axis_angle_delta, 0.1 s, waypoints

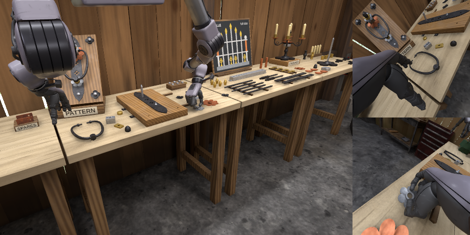R 184 -451 826, -24 -10 -97, -30 95 -2, 12, tips 16 27 109, 23 65 110, 5 43 75, -11 40 66, -27 38 59. L 160 220 974, 0 0 -100, -88 48 0, 96, tips 15 12 123, 26 -105 124, 5 -106 125, -16 -106 122, -40 -102 103. Base. Camera -742 254 1323, 77 -47 -43, -53 -85 -3

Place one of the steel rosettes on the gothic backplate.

right position: 0.0 0.0 0.0; rotation: -0.27 -0.70 -0.66 0.8; gripper: 0.6; thumb: 0.0 0.3 0.0; index: 0.0 -0.8 0.0; middle: 0.0 0.0 -0.1; ring: 0.0 0.0 -0.1; little: 0.0 0.0 -0.1
left position: 0.0 0.0 0.1; rotation: 0.04 0.13 0.99 0.5
base: 0.0 0.0 0.0
